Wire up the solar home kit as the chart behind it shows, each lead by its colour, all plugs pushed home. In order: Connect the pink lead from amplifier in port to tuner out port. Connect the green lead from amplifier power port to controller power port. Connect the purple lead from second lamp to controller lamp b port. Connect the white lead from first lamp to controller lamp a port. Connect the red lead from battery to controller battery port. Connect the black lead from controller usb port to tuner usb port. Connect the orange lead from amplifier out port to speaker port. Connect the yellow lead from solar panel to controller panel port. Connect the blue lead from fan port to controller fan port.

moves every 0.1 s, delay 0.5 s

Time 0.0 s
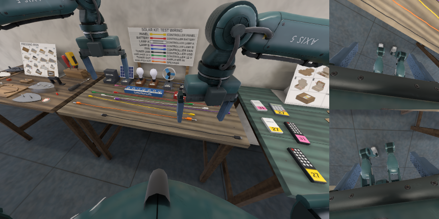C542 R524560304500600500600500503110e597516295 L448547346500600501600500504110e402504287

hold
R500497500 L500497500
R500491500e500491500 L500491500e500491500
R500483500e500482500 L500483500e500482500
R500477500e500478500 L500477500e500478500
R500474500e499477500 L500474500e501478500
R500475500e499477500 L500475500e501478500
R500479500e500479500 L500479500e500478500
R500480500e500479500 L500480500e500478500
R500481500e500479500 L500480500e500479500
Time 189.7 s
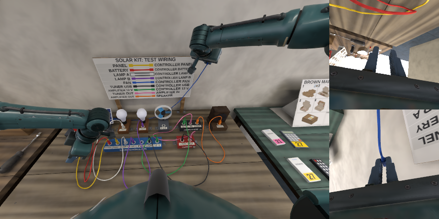C542 R553544389548552571417499556010e579505299 L408603296432571479530500405025e382535281

R494445503513494494500e499487489
R494445503513494494500e499488490
R494444503514495494500e498489491
R494445503514495494500e497490492
R494446503513494494500e497491493
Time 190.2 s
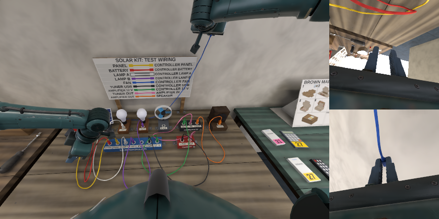C542 R550514392546529584413499548010e577495294 L408603296432571479530500405025e382535281

R494446502513494494500e497492494
R495449502513495495500e496494495
R495456501511496496500
R495463501509496496500
R495468500508496497500
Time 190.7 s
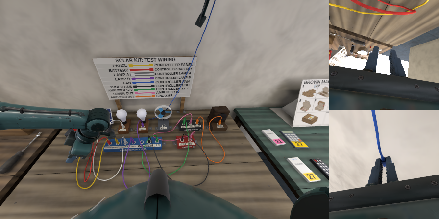C542 R547484394539502592408499539010e576489288 L408603296432571479530500405025e382535281

R496472499507497498500
R496473499507497498500
R496473499507497498500
R496474500506497499500
R495475500506497499500
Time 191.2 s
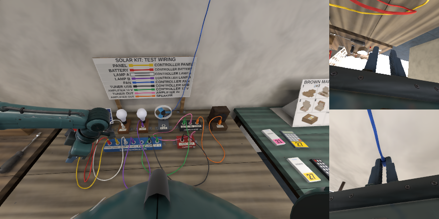C542 R544460394530481593405500531010e573486286 L409603296432571479530500405025e382535281

R496480499505498499500
R498486499503499499500
R499493500502499499500e497497498
hold
hold
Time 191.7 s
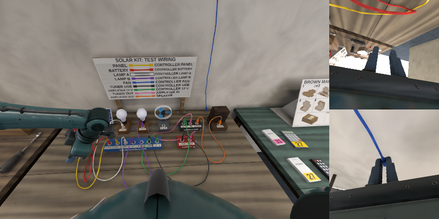C542 R542445394525469592403500526010e571485286 L408603296432571479530500405025e382535281

hold
hold
hold
hold
hold
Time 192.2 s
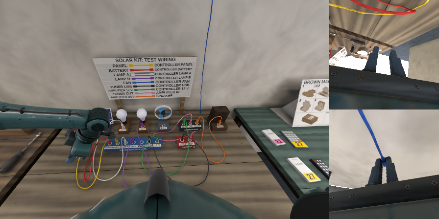C542 R541440394522464591403500524010e569484286 L408603296432571479530500405025e382535281

hold
hold
hold
hold
hold
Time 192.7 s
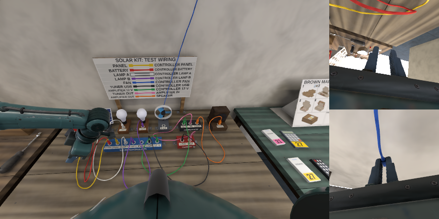C542 R541440394522464591403500524010e569484286 L408603296432571479530500405025e382535281

hold
hold
hold
hold
hold
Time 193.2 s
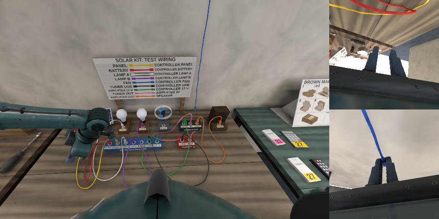C542 R541440394522464591403500524010e569484286 L408603296432571479530500405025e382535281

hold
hold
hold
hold
hold
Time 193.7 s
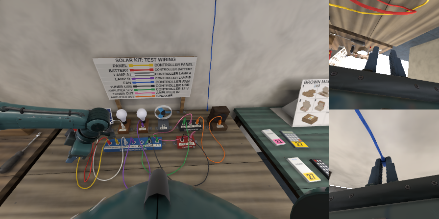C542 R541440394522464591403500524010e569484286 L408603296432571479530500405025e382535281

hold
hold
hold
hold
hold
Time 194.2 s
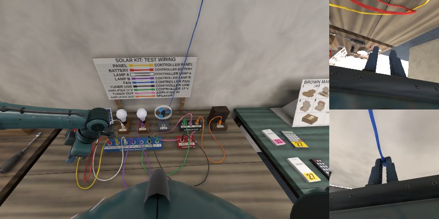C542 R541440394522464591403500524010e569484286 L408603296432571479530500405025e382535281

hold
hold
hold
hold
hold
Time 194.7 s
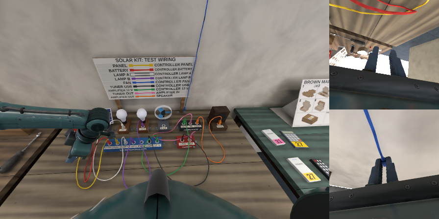C542 R541440394522464591403500524010e569484286 L408603296432571479530500405025e382535281

hold
hold
hold
hold
hold
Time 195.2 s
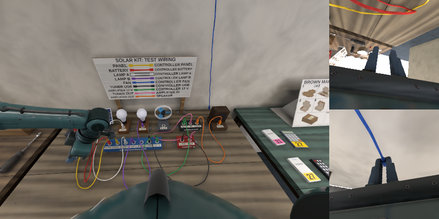C542 R541440394522464591403500524010e569484286 L408603296432571479530500405025e382535281

hold
hold
hold
hold
hold
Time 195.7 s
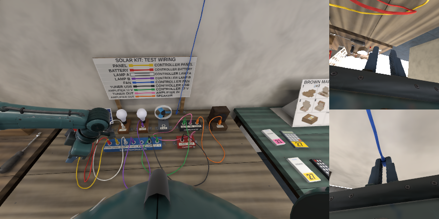C542 R541440394522464591403500524010e569484286 L408603296432571479530500405025e382535281

hold
hold
hold
hold
hold
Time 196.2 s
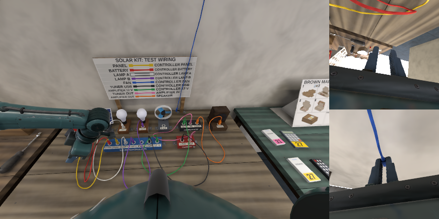C542 R541440394522464591403500524010e569484286 L408603296432571479530500405025e382535281

hold
R500498499
R500496498501500500500
R500493497502499500500
R500490495502499500500
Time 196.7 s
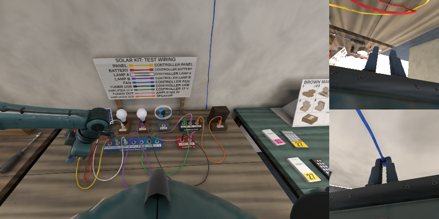C542 R541440394522464591403500524010e569484286 L408603296432571479530500405025e382535281

R500487493502499499500
R500484491503498499500
R500483489503497499500
R500484485502496499500
R500484481502495498500
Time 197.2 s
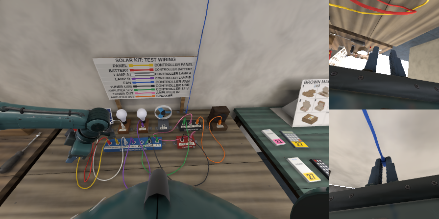C542 R541438393522463590403500523010e569484286 L408603296432571479530500405025e382535281

R500483478501494498500
R499482475500493498500
R498482472499493497500
R496483469499492497500
R494484467498490497500
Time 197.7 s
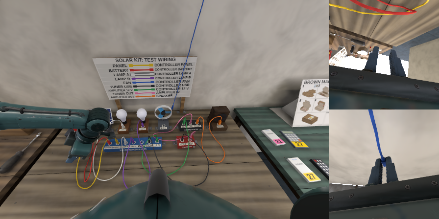C542 R541430387516459590402501518010e572482282 L408603296432571479530500405025e382535281

R491485464497489497500e519499483
R488486462497489496500e519504490
R485489461495488496500e517506494
R483492461494487495500e514505496
R480496460493487495500e510503495
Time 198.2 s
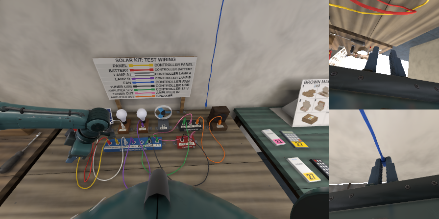C542 R540421372502459591400505504010e581478273 L408603296432571479530500405025e382535281

R478499459492487495500e506500493
R475501458491486494500e502500498
R472502458490485494500e498499499
R469504460489485494500
R467504461490486494500e489494501
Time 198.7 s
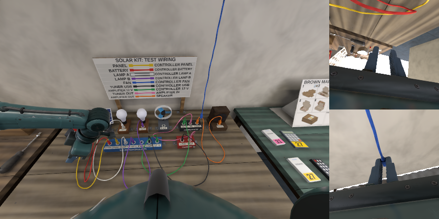C542 R532415351478467592403512481010e590480267 L408603296432571479530500405025e382535281

R464505462490486494500e485494506 L500500500
R463507464490486494500
R461507464490486494500
R461506464490486495500
R462506464490486495500e473493505
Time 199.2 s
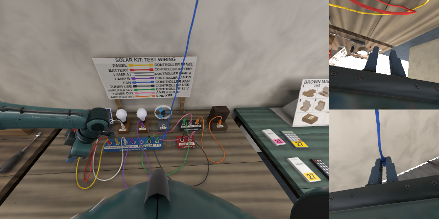C542 R517415328452487587413516454010e591479265 L408603296432571479530500405025e382535281

R464508466491487495500
R465511469491488495500
R466513470492489495500
R469515472493490496500
R471516474494490497500
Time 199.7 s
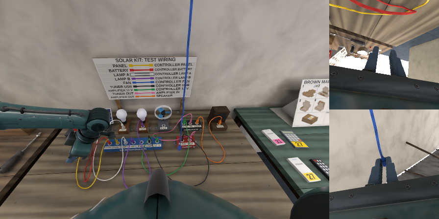C542 R496419308430508571430513430010e580475267 L409603296432571479530500405025e382535281

R475517477494491497500e490498501
R477517479495492497500
R479516481496494498500
R481516483496495498500
R484515486496495498500
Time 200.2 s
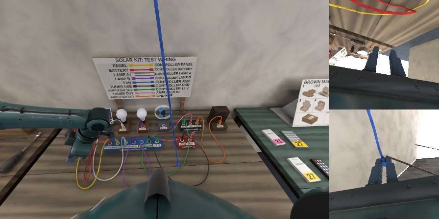C542 R478425292419524553447507415010e568472268 L409603296432571479530500405025e382535281

R487515488497496498500
R489515491498497499500
R492514493
R495514495
R497513497e505501501
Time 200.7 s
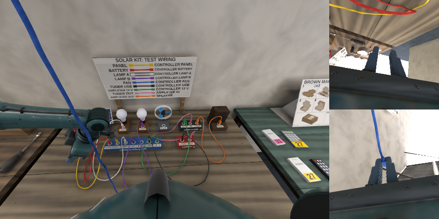C542 R466434282414532540458502409010e563472269 L409603296432571479530500405025e382535281

R497510498e504500500
R498508499e503500501
R498506500e502501501
R499504500
hold
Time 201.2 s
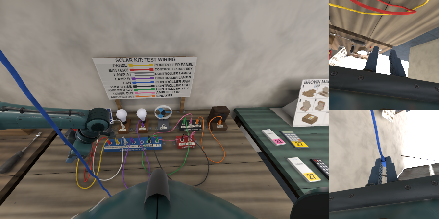C542 R461442278413534536462500408010e563473272 L409603296432571479530500405025e382535281

hold
hold
hold
hold
R508505501499499499500
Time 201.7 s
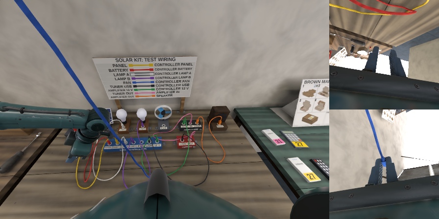C542 R460445277413534536462500408010e565473272 L409603296432571479530500405025e382535281

R518511502499498497500
R531517504499497496500
R540523505498496495500e535517512
R545527506498496494500e539521511
R546528506498496493500e537524511
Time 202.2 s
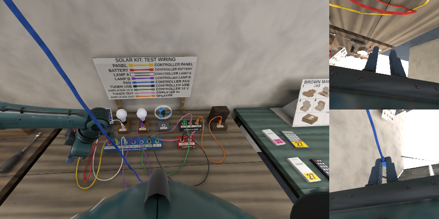C542 R460446277413534536462500408010e565473272 L409603296432571479530500405025e382535281

R545528505498495493500e534525509
R544528506497496493500e534526506
R543530507497500493500e532524501
R542533507497503491500e530522496
R540536507496506490500e527520492
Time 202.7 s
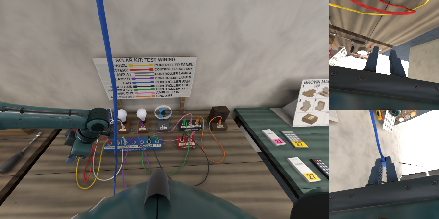C542 R479457279414542530468500405010e580481278 L409603296432571479530500405025e382535281

R538538508495509490500e526518490
R537538508495510490500e524517489
R538538508496511489500e523517487
R537538508496511489500e521518486
R537538508495510489500e520519487
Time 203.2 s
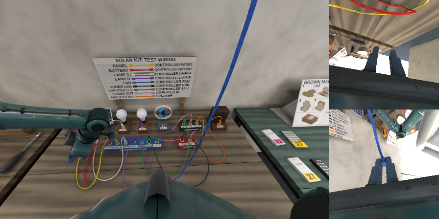C542 R503474283420555526468499405010e598495279 L409603296432571479530500405025e382535281

R535535508494511490500e518517487
R532531508494513492500
R528528507494515494500
R524524507494516495500
R522521506493517495500
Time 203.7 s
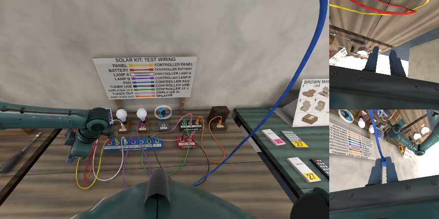C542 R523495287438571534450499413010e612505273 L409603296432571479530500405025e382535281

R522521506493518496500
R522521506493518496500
R522521506493517496500 L502500500500500500505
R522521506493517496500 L509501499e508495508
R522521506493518496500e506507492 L519502497500499500500e517489516
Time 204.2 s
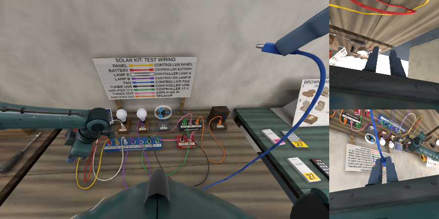C542 R539511291457581539430496429010e620513266 L409603296432571479530500405025e382535281

R522521506493517496500e505506492 L532502495e529486526
R522521506494517496500 L543502494500498500500e538492531
R522522506493517496500 L549503493e542495531
R522521505493517496500 L550504492499498499500e546496528
R522520505494517496500 L549504492500497500500e545501524
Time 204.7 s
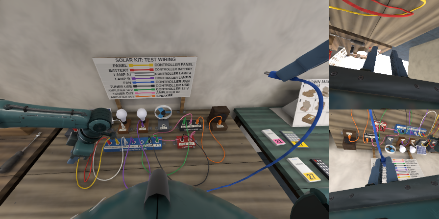C542 R551522294476589538410494457010e623518263 L411603296432571479530500405030e383534283

R521521505494518497500 L551504492500497500500e545505521
R519520505495518498500 L551504492e551500518
R517519505497518498500 L551504492500498499500e551498513
R515518504499518499500 L550504492500497499500
R513517504500519500500 L550504493
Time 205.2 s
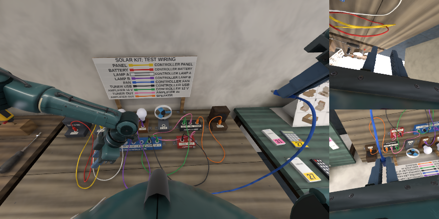C542 R563534297493595531401497488010e625522259 L435604292433570477533500406030e404529298

R511515504500519500500 L549503493500498500500
R512516504500519500500 L550504492500498500500
R512517504500518500500 L550504492500498499500
R512517503501519500500 L549505492500498499500e543511495
R512517503501519499500 L543508494e540510493
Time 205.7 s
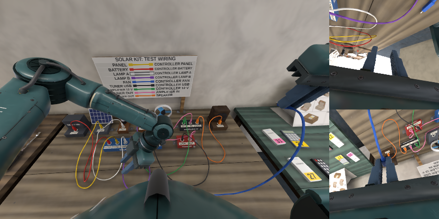C542 R572544299505597525403500522010e627526257 L463606287434571474537500407030e430531306

R512516504500518499500 L534512495500499500500
R512517504500518500500 L521520497
R511515504500518500500 L509525499e509521496
R508512502500514500500 L502522500e501518498
R506508501500509500500 L500516500
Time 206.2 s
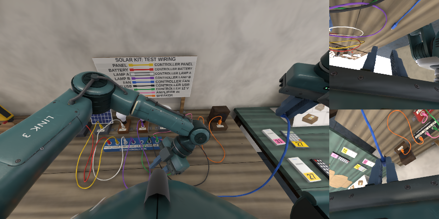C542 R578554301514597522417500555010e629531254 L489609283435571471541500409030e454539306

R503504501500505500500 L500508500
hold
hold
hold
hold
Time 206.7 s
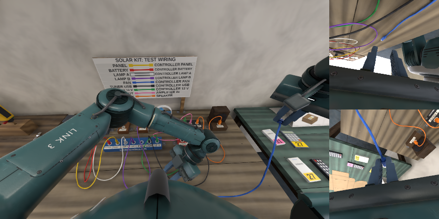C542 R584562303520597516437500578010e629533252 L497619282435570470541500409030e465548303

hold
R500499499
hold
hold
hold
L499501500500501500491
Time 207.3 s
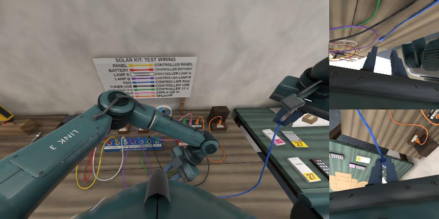C542 R585563303521597515439501579010e629534252 L497620282435571471541500409030e465549303

L493506495501506498500
L487512489501512497500
L484515486501516496500
L483515485501517496500
L481516485501517496500
L479516486500515497500e493508501
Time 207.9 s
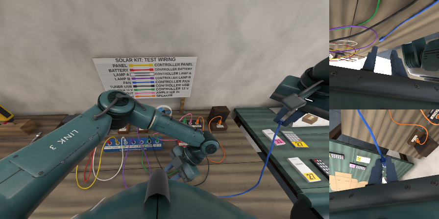C542 R585562303521597515439500579010e629534252 L497621282435571471541500409026e465549303

L474515491500509498500e482513503
L469515495e476512504
L469515497
L474514497
L484511498
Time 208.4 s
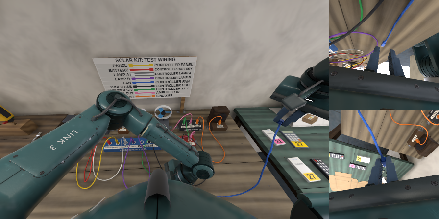C542 R585562303521597515439500579010e629534252 L488628275435575491514500401021e463550303

L493509499
L498507498
L500506498
L500506499
L500506500
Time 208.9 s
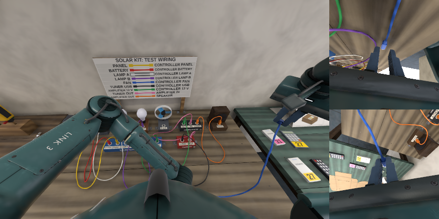C542 R585562303521597515439500579010e630534252 L474637272436577496506500400021e453555305

L500504500
hold
hold
L501503500
L503502500500500499479
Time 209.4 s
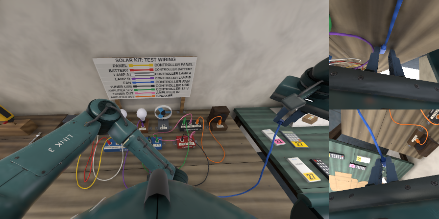C542 R585562303521597515439501579010e629534252 L472641271436577496506500400021e452558305

hold
hold
hold
R499501501 L501501500
R495506503501502502500 L502497500
R491512506501505505500 L504490501
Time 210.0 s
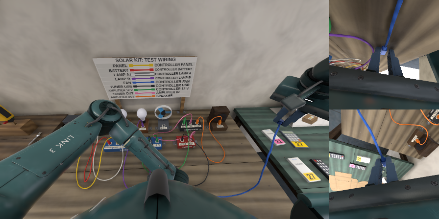C542 R585562303521597515439501579010e630534252 L472641271435576496506500400013e453558304

R485521510501508508500 L504481504502498497500
R480528513502511511500 L503476507504496495500
R477531515502512512500 L501475511506494492500
R476532515502512512500 L499475514508492490500
R476532515503513512500 L497476516510491488500
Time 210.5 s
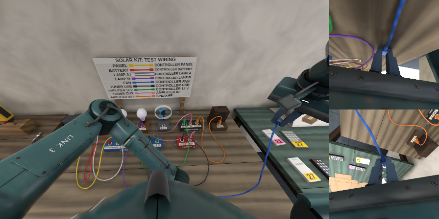C542 R583564304519597516441499581010e629534252 L473640271436577496506500400010e453558304

R476532516503513513500 L497476516510491488500
R476532516502513513500 L497476516509491488500
R476532515502513513500e496503510 L498476517510491488500
R475532515503513513500 L497476517510491488500
R474530516503513512500 L497477517510491487500
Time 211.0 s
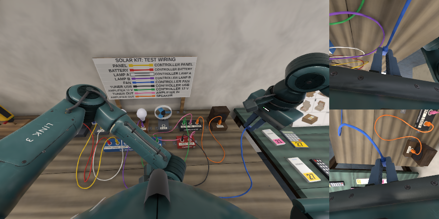C542 R572580311503599516461486591010e629536256 L473627276448585499517509402010e444547307

R473525518502513512500 L497478517510491488500
R470518520502513513500 L498479518510491488500
R467510521503513513500 L497484521510491488500e468487488
R465503523503513512500 L496490525510491487500e468492486
R464500524502513512500 L496496528510491487500
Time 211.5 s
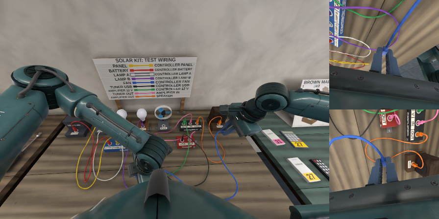C542 R559597320485596522488476596010e627539262 L472614285468594509537521409010e426535306

R464500524502513513500e483505525 L496500529509491488500
R464500524503513513500e482505524 L496501530510491488500
R464499524503513512500 L495501530510491487500
R464499524502513512500 L495501529510491487500
R464500524502513513500 L495501530510491488500
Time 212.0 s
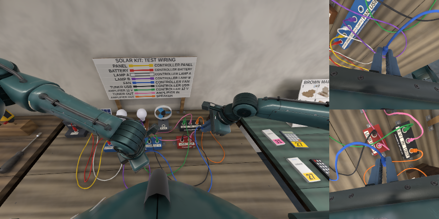C542 R542604331471590531518473595010e621542273 L470605297489597523557525422010e409527300

R464500524502513513500 L496501530510491488500
R464500524502513512500 L496501530510491487500
R463500524503513512500 L496501529511491487500e485513488
R464500523503513512500e473520516 L496503528511491488500e489513490
R469504521502514513500e474522512 L498508521510491488500
